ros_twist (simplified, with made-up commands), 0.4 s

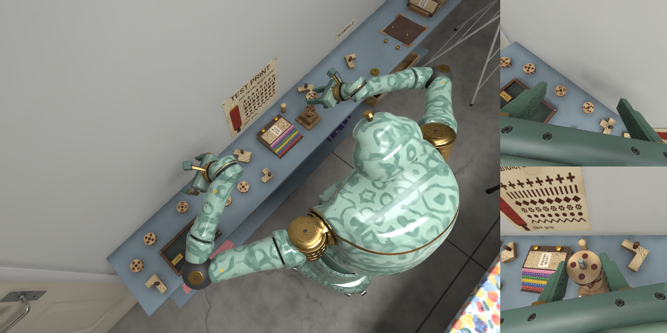R 526 -171 181, 69 33 -64, 43 -90 0, 49. L 467 406 309, 59 42 -69, 59 -81 1, 110. Base. Camera 29 382 1182, 36 -15 -92, -57 -82 -9

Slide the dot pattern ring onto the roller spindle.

right_twist: {linear: {x: -0.001, y: 0.000, z: -0.148}, angular: {x: 0.00, y: 0.00, z: 0.00}}
right_gripper: {position: 0.043}
left_twist: {linear: {x: 0.000, y: 0.000, z: 0.000}, angular: {x: 0.00, y: 0.00, z: 0.00}}
left_gripper: {position: 0.110}
cmd_vel: {linear: {x: 0.000, y: 0.000}, angular: {z: 0.000}}
